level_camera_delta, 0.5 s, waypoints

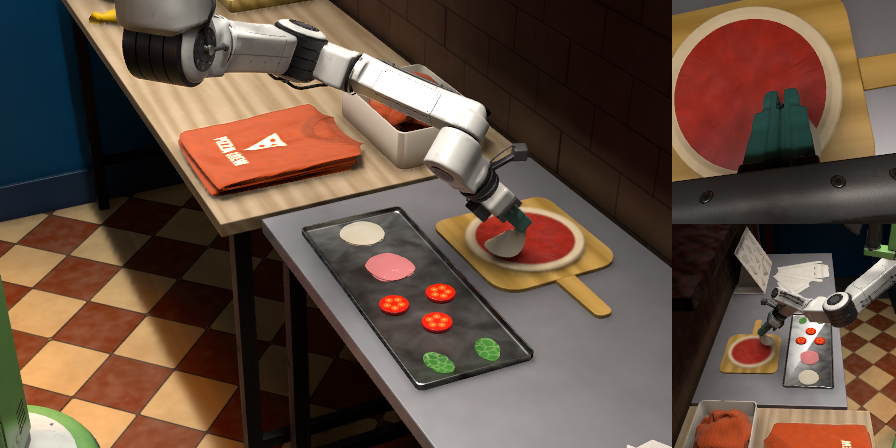R 319 1039 1722, 61 74 28, 41 0 -91, 4. Base. Camera 1128, -1 52 86, 100 1 0

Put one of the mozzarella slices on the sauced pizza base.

R508511506500500500502 B500500500
